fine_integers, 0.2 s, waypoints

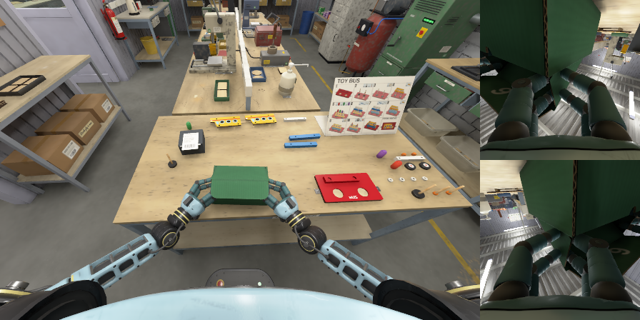R 430 -108 957, 86 52 0, -52 86 5, 0, tips 18 -6 130, 19 10 132, -19 9 132, -19 -6 130. L 435 107 956, 82 -57 0, 57 82 -5, 0, tips 18 7 130, 19 -9 132, -19 -9 132, -19 6 130. Base. Head 0 52. Camera 128 0 1495, 62 0 -79, 0 -100 0
42985,-10844,95704,-3872,15429,4645,0,1829,-646,13027,1857,953,13166,-1857,946,13188,-1857,-580,12959,43550,10667,95644,4426,15310,-5171,0,1846,706,13020,1857,-890,13161,-1857,-931,13152,-1857,612,12982,0,0,0,-21,9018

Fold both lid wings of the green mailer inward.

42883,-10810,95738,-4061,15489,4874,0,1828,154,12727,1857,-847,12166,-1857,-1054,12087,-1857,594,12442,43546,10558,95770,4679,15392,-5339,0,1855,-195,12714,1857,896,12270,-1857,875,12191,-1857,-486,12570,13,9,1,-32,9018
